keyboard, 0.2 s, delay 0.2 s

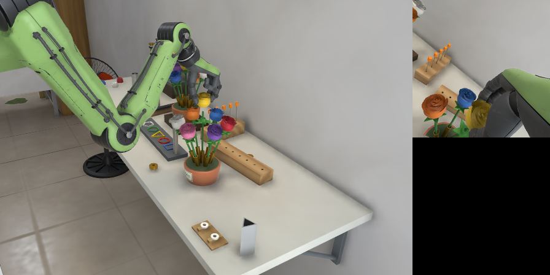R -3 378 1014, 0 100 0, 80 0 60, 35, tips 14 22 124, 24 72 125, 6 72 125, -10 43 55. Base. Camera 1492, 1 45 89, 100 -2 0

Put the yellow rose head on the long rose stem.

> f2 x15
